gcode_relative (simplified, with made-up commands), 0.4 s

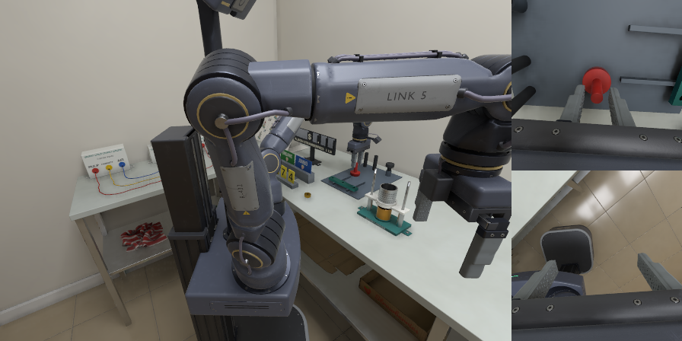R 365 -315 314, 0 0 -100, 0 -100 0, 110. L 512 500 69, 0 0 -100, -83 -56 0, 32. Base. Camera 110 -622 588, -8 90 -43, 100 6 -6

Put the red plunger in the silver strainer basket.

T2 G91 G1 X-0.4 Y-0.1 Z-0.2 A-0.1 B0.1 C0.0 S10.5
